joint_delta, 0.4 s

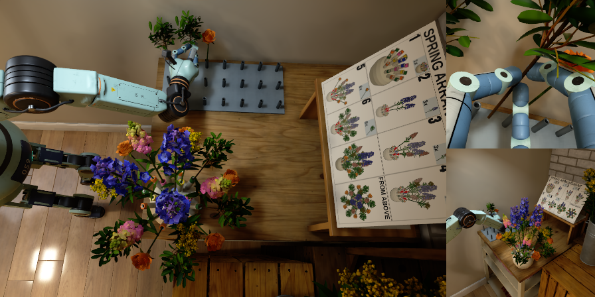R joints -10 53 69 -84 -70 138, 627 357 152, 16 98 -13, 99 -16 1, 9, tips 0 -7 144, 12 8 147, -14 8 146. Torso joints 204. Base. Camera 709 -272 955, 4 32 -95, 100 1 4

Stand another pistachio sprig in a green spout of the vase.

R540467598640528337491t500507496i497493497m501495498 B500500500
